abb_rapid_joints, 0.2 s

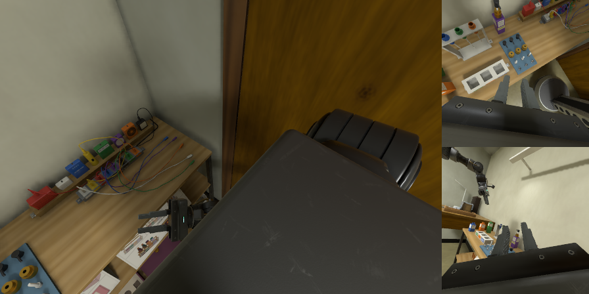R joints -8 25 -42 105 -6 32 -18, 360 -25 263, 50 78 38, 62 -62 48, 25. L joints 76 89 -77 105 -61 10 71, 455 534 357, 40 -30 -87, -60 -80 0, 25. Torso joints 906. Base. Head -48 53. Camera 99 -54 813, 40 -45 -80, -74 -67 0
T_ROB_R: MoveAbsJ [-8.1,25.2,-42.3,105.2,-5.8,32.1,-18.4], vmax, fine, tool0;
T_ROB_R: g_MoveTo 24.8;
T_ROB_L: MoveAbsJ [76.0,89.2,-76.8,104.7,-61.3,10.4,70.8], vmax, fine, tool0;
T_ROB_L: g_MoveTo 24.7;
Set_torso [905.6];
Set_base [0.0,0.0,0.0];
Set_head [-47.9,53.1];

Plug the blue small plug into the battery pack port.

T_ROB_L: MoveAbsJ [75.9,89.0,-76.8,104.8,-61.2,10.2,71.0], vmax, fine, tool0;
Set_base [10.0,-0.5,-6.5];
